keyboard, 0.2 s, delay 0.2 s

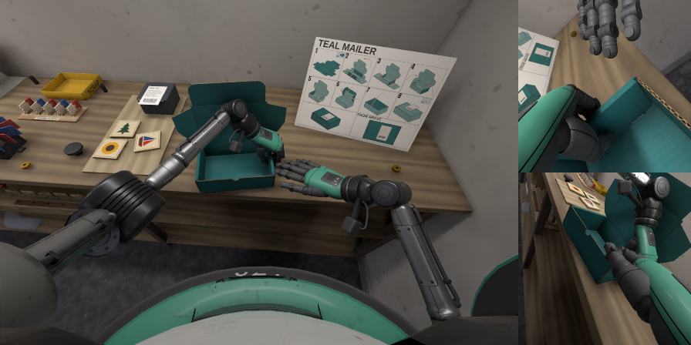R 117 503 264, -24 97 10, -71 -25 66, 30, tips 55 104 74, 27 144 97, 4 154 101, -18 145 98, -40 123 85. L 35 549 417, 1 100 0, -100 1 6, 4, tips 17 -39 123, 21 -58 125, 4 -57 124, -12 -55 121, -27 -60 109. Base. Head -1 55. Camera 1437, 0 82 57, 100 0 0

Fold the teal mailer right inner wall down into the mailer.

L> a4 s1 e2 x4
